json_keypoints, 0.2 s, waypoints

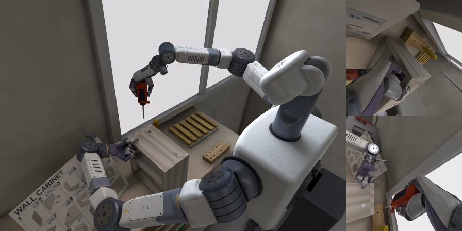R 656 24 419, 3 4 -100, 63 78 5, 36, tips 16 18 124, 20 69 125, 3 68 125, -12 62 121, -28 64 109. L 568 132 249, -27 -94 20, -3 21 98, 11, tips 15 -32 124, 25 -58 125, 6 -57 125, -10 -43 56, -22 -41 51. Base. Camera -71 545 1031, 54 -55 -64, -69 -73 4
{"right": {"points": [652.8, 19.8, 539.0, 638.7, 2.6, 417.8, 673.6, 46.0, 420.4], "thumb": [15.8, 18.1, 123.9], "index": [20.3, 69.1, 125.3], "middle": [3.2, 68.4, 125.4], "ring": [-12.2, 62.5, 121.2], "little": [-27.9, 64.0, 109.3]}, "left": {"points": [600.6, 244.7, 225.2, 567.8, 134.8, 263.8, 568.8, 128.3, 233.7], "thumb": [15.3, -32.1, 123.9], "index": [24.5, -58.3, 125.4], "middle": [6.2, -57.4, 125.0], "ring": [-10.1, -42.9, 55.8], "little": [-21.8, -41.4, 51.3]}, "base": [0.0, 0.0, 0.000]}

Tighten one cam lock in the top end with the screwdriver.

{"right": {"points": [613.6, 33.4, 551.5, 606.0, 21.4, 430.6, 625.5, 57.6, 432.8], "thumb": [14.8, 52.1, 113.9], "index": [19.8, 47.7, 118.2], "middle": [4.0, 54.4, 120.2], "ring": [-11.8, 58.1, 119.9], "little": [-27.9, 63.9, 109.3]}, "left": {"points": [600.4, 246.9, 217.4, 567.8, 135.7, 250.1, 568.4, 131.5, 230.6], "thumb": [15.3, -70.3, 104.7], "index": [21.2, -44.8, 120.2], "middle": [5.8, -51.5, 122.8], "ring": [-10.2, -43.2, 55.6], "little": [-21.4, -41.4, 51.3]}, "base": [0.0, 0.1, 0.000]}
